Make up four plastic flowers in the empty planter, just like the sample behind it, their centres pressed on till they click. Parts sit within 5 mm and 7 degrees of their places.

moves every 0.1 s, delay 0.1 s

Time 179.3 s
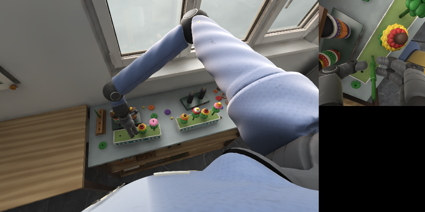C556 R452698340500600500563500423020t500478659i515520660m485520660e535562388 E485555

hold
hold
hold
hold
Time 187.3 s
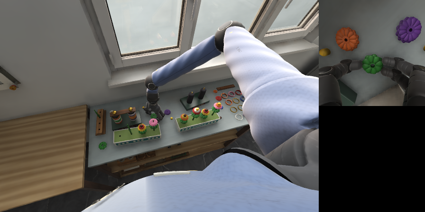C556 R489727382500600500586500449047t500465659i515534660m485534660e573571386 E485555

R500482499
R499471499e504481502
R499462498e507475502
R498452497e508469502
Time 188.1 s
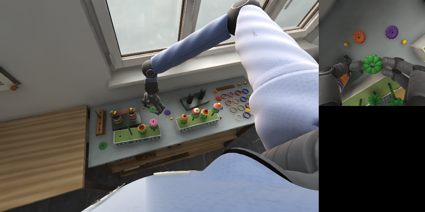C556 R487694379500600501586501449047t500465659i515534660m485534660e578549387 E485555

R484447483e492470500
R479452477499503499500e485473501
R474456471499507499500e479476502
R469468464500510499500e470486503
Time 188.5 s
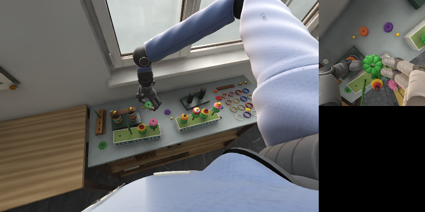C556 R479674371500600500583500444047t500465659i515534660m485534660e572537387 E485555

R465478460500511500500e464494503
R463489458499510500500e458501503
R461495457499510500500
R461501456499511500500
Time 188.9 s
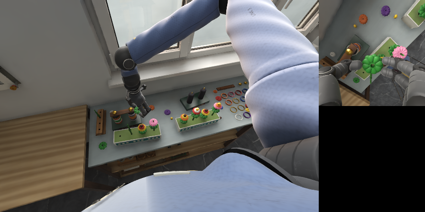C556 R466668357500600500575500434047t500465659i515534660m485534660e560535388 E485555

R462502456499512500500
R464504459500510500500
R467507463500506500500e454513495
R477511473e466512495
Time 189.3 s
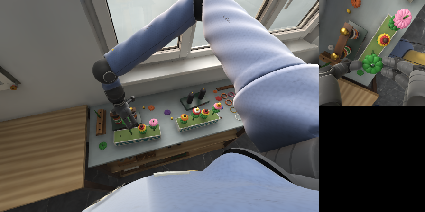C556 R449670338500600500564500423047t500465659i515534660m485534660e533541388 E485555

R486511484
R494507493
hold
hold
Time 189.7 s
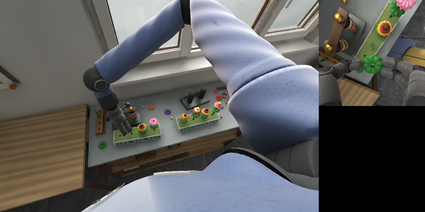C556 R446673334500600500563500423047t500465659i515534660m485534660e528543387 E485555

hold
hold
hold
hold
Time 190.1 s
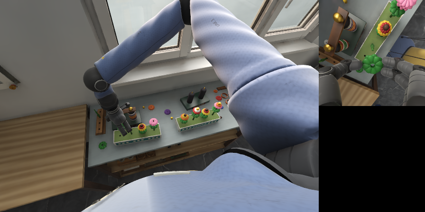C556 R446673334500600500563500423047t500465659i515534660m485534660e528543387 E485555

hold
R506501505
R513503511
R515504513
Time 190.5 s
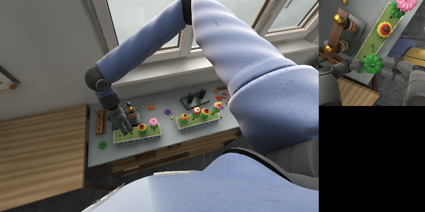C556 R449673337500600500563500423047t500465659i515534660m485534660e532543388 E485555

R512504511
R507503507
R502503502
R499503499
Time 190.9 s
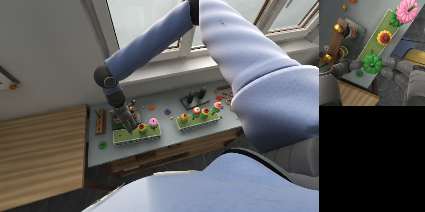C556 R452675340500600500563500423047t500465659i515534660m485534660e536544388 E485555

R499504498
R499505499
R500507499
R500509499
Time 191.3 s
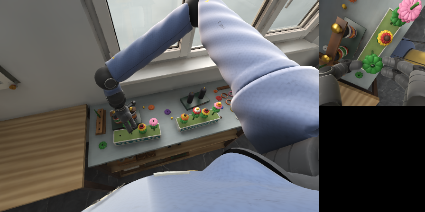C556 R452678340500600500563500423047t500465659i515534660m485534660e536547388 E485555

R499510498
R499508498
R499506499
R499505499
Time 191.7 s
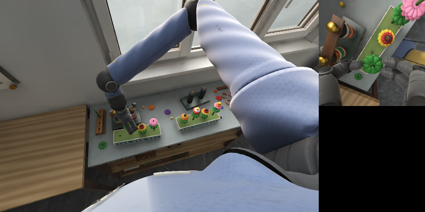C556 R452682340500600500563500423047t500465659i515534660m485534660e536550388 E485555

R499504499e499501501
R499503499
R499502499
R500502498
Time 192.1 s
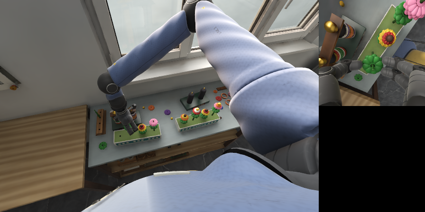C556 R452685340500600500563500423047t500465659i515534660m485534660e535551388 E485555

hold
hold
hold
hold
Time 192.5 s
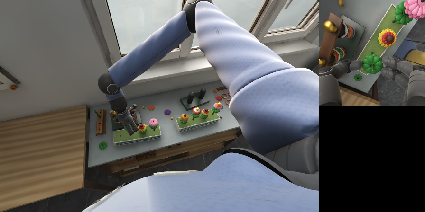C556 R452685340500600500563500423047t500465659i515534660m485534660e535551388 E485555

R499505499
R499512499
R499517499
R499516499
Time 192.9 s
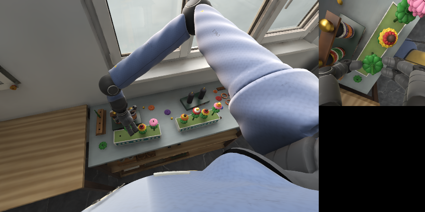C556 R452688340500600500564500423047t500465659i515534660m485534660e535553388 E485555

R499514499
R500512498
R500507498
hold
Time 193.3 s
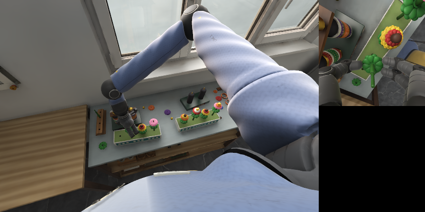C556 R452695340500600500564500423047t500465659i515534660m485534660e534559388 E485555

R499499500
hold
hold
hold
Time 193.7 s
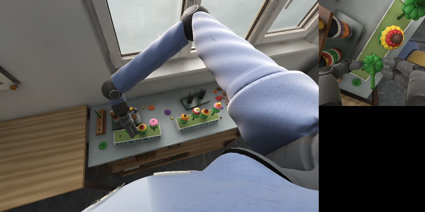C556 R452695340500600500564500423047t500465659i515534660m485534660e534559388 E485555

Rt500501499i500499500m500499500
Rt500501500i500499500m500499500
Rt500498502i500502501m500502502
Rt500499502i500502502m500502503
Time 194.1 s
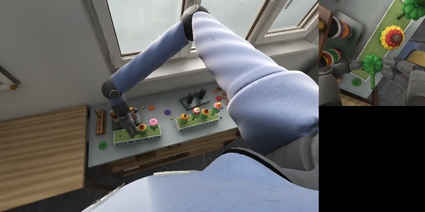C556 R452695340500600500564500423047t500464659i515534660m485535660e534559388 E485555

hold
Ri500502503
Rt500499501i500501502
hold
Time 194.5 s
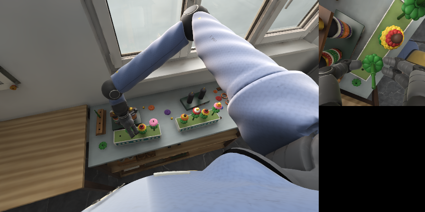C556 R452695340500600500564500423051t500463661i515537663m485537663e534559388 E485555

hold
R500491499t500509497i500491497m500492497
R500481499t500512497i500488497m500488497
R499468498
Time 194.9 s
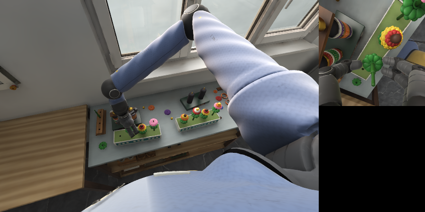C556 R452691340500600500563500423038t500470660i515530661m485530661e535557388 E485555

R499459498i500493499m500494499e503469501
R494455501t500504499i500499499m500499499
R489457504t500506498i500498498m500499499
R478467509t500499499i500498499m500498499
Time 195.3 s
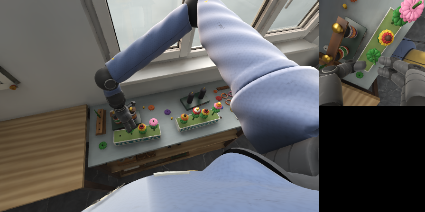C556 R450674341500600500563500423026t500477658i515525660m485525660e535543388 E485555

R468479514t500502498i500494498m500494498
R456490520t500506496i500490497m500491497
R450496523t500500501i500500501m500500501
R447499524m500502502e464499492
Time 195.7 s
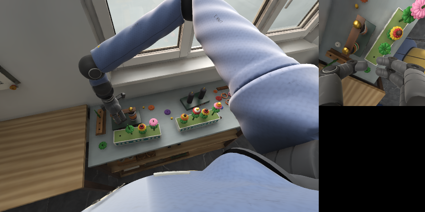C556 R434668349500600499563499423015t500481656i515518658m485519658e525540386 E485555

R447499525
R448499525t500498501
R448500524
R448504524
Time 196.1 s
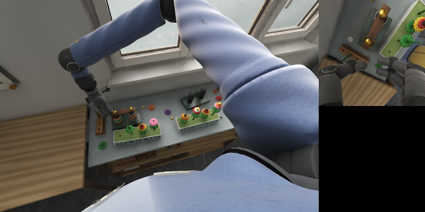C556 R412668361501600499563499423023t500477658i515522660m485522660e509540382 E485555

R449508524
R450514524
R453521522
R461530517
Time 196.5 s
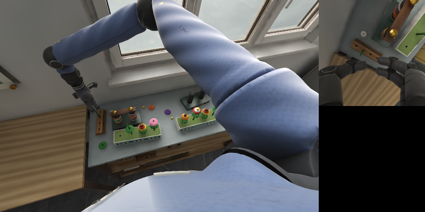C556 R392674371501600499563498423023t500476658i515522660m485522660e491546375 E485555

R472534512e470524483
R485533507
R495525503
R500515500
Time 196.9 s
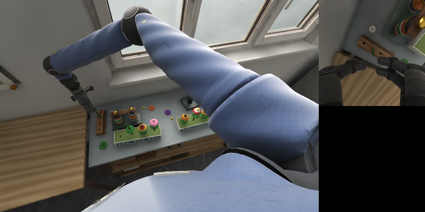C556 R384688375501600499563499423023t500476658i515522660m485522660e482555370 E485555

R501504500
hold
hold
hold
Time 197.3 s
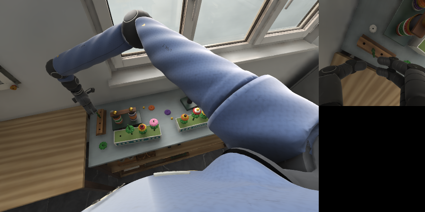C556 R384689375500600500563500423023t500476658i515522660m485522660e482556370 E485555

hold
hold
R501499499
hold
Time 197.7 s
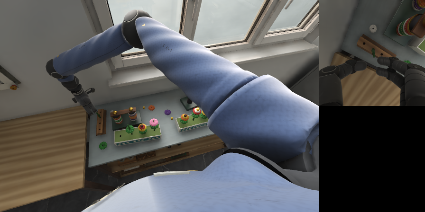C556 R384689375500600500563500423023t500476658i515522660m485522660e482556370 E485555

hold
hold
hold
hold
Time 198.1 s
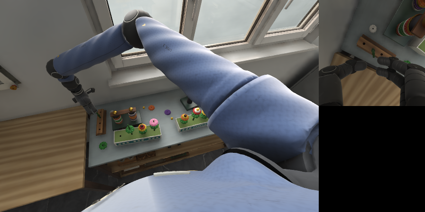C556 R384689375500600500563500423023t500476658i515522660m485522660e482556370 E485555

hold
R505505502
R510511505
R509517505
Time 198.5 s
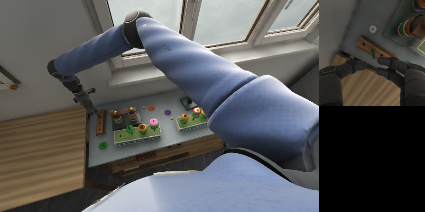C556 R386692376500600500563500423023t500476658i515522660m485522660e484558371 E485555

R504521502
R501526500
R500529499
R500531499
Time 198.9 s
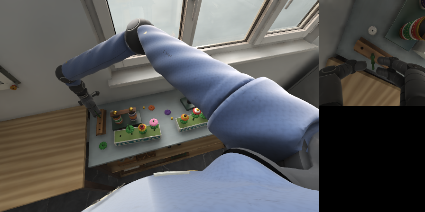C556 R387703377500600500563499423023t500476658i515522660m485522660e483565369 E485555

R499530498
R500525499
R501518499
R501509499
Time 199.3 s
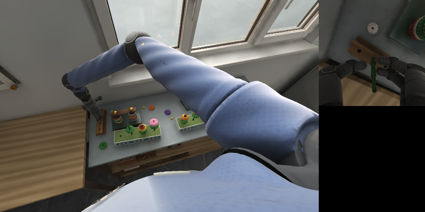C556 R387714377500600500563499423023t500476658i515522660m485522660e481573367 E485555

hold
hold
hold
hold
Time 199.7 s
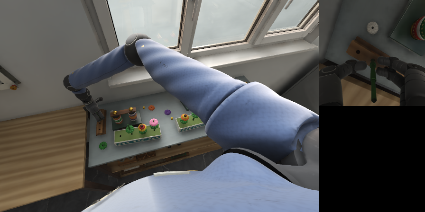C556 R387715377500600500563500423023t500476658i515522660m485522660e481573367 E485555

hold
hold
R500499500t500506500i500495500m500495500
hold
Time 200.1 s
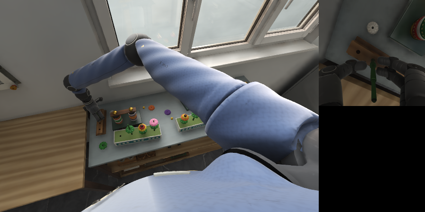C556 R387715377500600500563500423021t500477658i515521660m485521660e481573367 E485555

Ri500495500m500495500
Rt500503500i500495500m500495500
Rt500502500i500495500m500495500
Rt500503500i500495500m500495500
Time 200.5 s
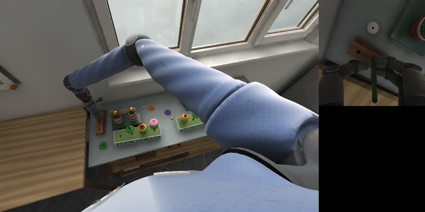C556 R387715377500600500563500423009t500483658i515515660m485515660e481573367 E485555

Rt500503500i500495500m500495500
Rt500504500i500495500m500495500
Rt500499500i500499500m500499500
Rt500501499i500499499m500499499
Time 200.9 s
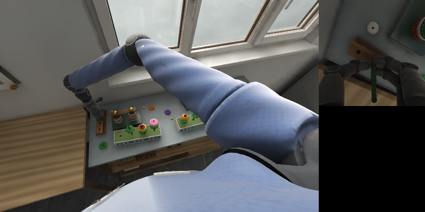C556 R387715377500600500563500423004t500485659i515511661m485511661e481573367 E485555

Rt500502498i500498498
hold
Rt500504499m500498499
Rt500503499
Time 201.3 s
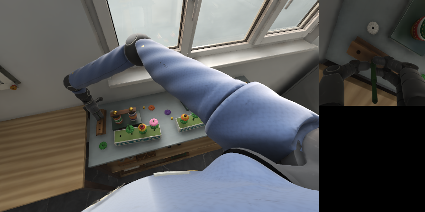C556 R387715377500600500563500423003t500485658i515511660m485511660e481573367 E485555

hold
Ri500497499
hold
hold
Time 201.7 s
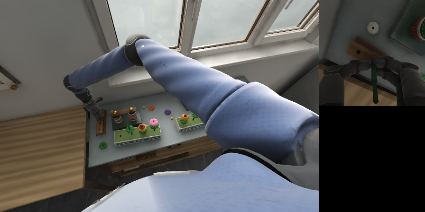C556 R387715377500600500563500423003t500485658i515511660m485511660e481573367 E485555

hold
hold
R500491499
R500484499
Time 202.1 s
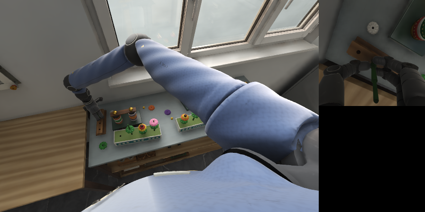C556 R387714377500600500563500423003t500485658i515511660m485511660e481573367 E485555

R501480500
R501480499
R502476498
R504471495
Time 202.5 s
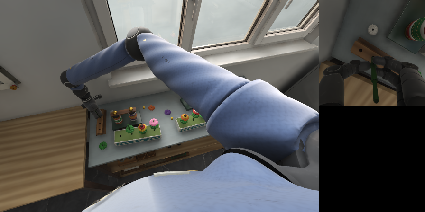C556 R387705377500600500563500423003t500485658i515511660m485511660e483567369 E485555

R510467490e513477510
R519468482e519477513
R528472474e524479515
R534479468
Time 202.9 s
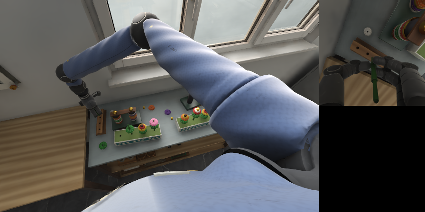C556 R394692370500600501563501423003t500485658i515511660m485511660e492557375 E485555

R538487463
R540493462
R540497462
R540500462
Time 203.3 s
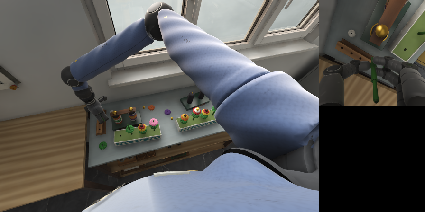C556 R410689355499600501563501423003t500485658i515511660m485511660e504554380 E485555

R540504461
R539507462e518506506
R534512467
R528516472
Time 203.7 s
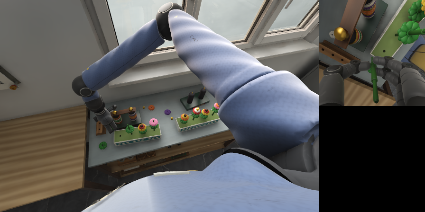C556 R426691340499600501563501423003t500485658i515511660m485511660e512556383 E485555

R518519482
R509518490
R502511496
hold
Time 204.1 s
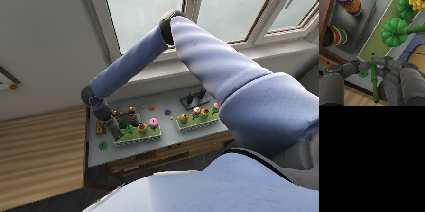C556 R431698335500600500563500423003t500485658i515511660m485511660e513562383 E485555

hold
hold
hold
hold
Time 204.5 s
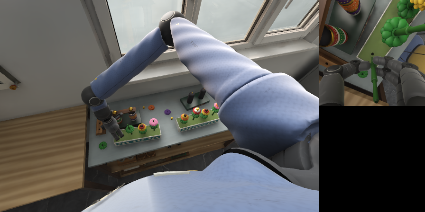C556 R431698335500600500564500423003t500485658i515511660m485511660e513562383 E485555

hold
hold
hold
hold
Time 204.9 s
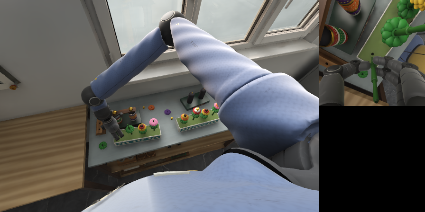C556 R431698335500600500563500423003t500485658i515511660m485511660e513562383 E485555

hold
R499499499
hold
hold
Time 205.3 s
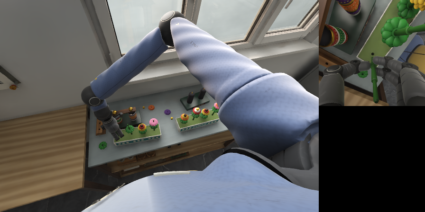C556 R431698335500600500564500423003t500485658i515511660m485511660e513562383 E485555

hold
hold
hold
hold
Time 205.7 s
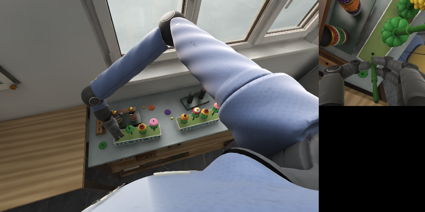C556 R431698335500600500564500423003t500485658i515511660m485511660e513562383 E485555

R503503501
R506506504
R505506503
R502504501
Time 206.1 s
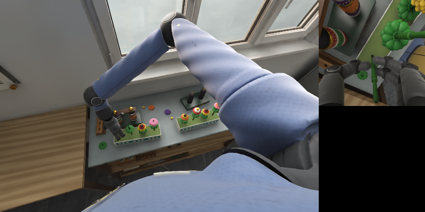C556 R433700336500600500563500423003t500485658i515511660m485511660e515563383 E485555

R500503499
R499502499
R499502499
R499502499
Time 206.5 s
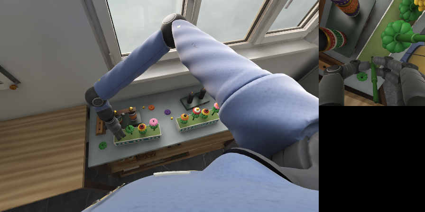C556 R433702337500600500563500423003t500485658i515511660m485511660e515564383 E485555

R500502499
hold
hold
hold
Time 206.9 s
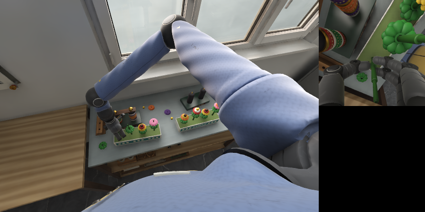C556 R433703337500600500564500423003t500485658i515511660m485511660e515565383 E485555

hold
R499503499
R499508499
R499511498
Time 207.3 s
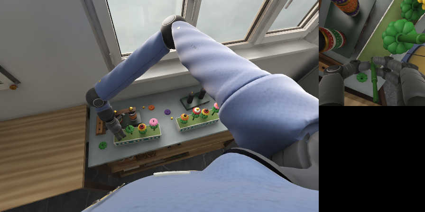C556 R433704337500600500564500423003t500485658i515511660m485511660e515566383 E485555

R499511499
R499510499
R499508499
R499505499
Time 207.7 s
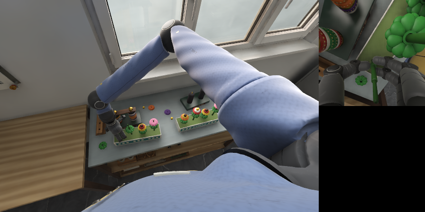C556 R433709337500600500564500423003t500485658i515511660m485511660e514569382 E485555

hold
hold
Rt500502499i500498499
hold
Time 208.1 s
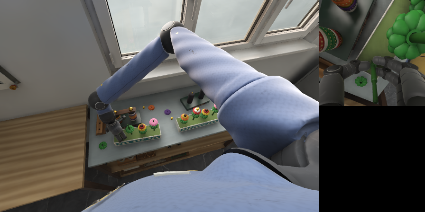C556 R433710337500600500564500423003t500485658i515511660m485511660e514570382 E485555

Rt500499500i500501500m500501500
Rt500496500i500506500m500506500
Rt500493501i500509500m500509500
Rt500494500i500508500m500509500
